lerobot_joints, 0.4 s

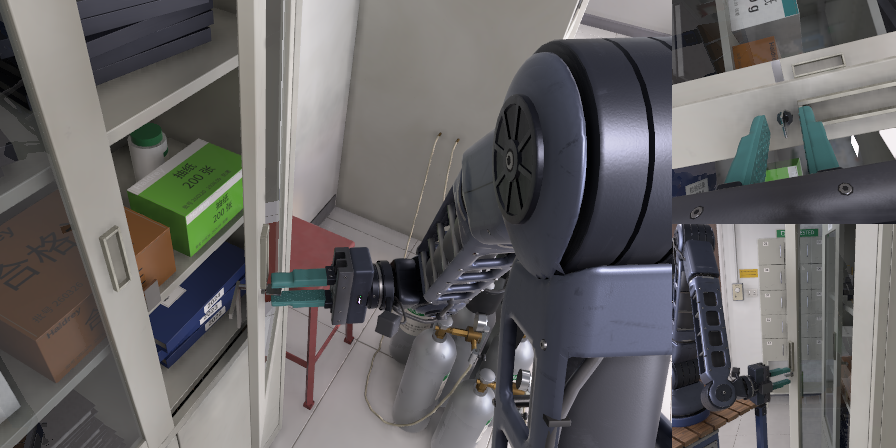R joints 6 20 -18 132 88 98 -62, 667 -48 1130, 29 96 0, 0 0 100, 27. Camera 220 126 1690, 65 -36 -67, -41 -91 9
{"j1.pos": 5.7, "j2.pos": 19.7, "j3.pos": -17.6, "j4.pos": 132.3, "j5.pos": 87.9, "j6.pos": 97.6, "j7.pos": -61.6, "grip.pos": 25}

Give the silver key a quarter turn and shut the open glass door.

{"j1.pos": 5.8, "j2.pos": 19.8, "j3.pos": -17.7, "j4.pos": 132.3, "j5.pos": 87.8, "j6.pos": 97.7, "j7.pos": -61.6, "grip.pos": 0}
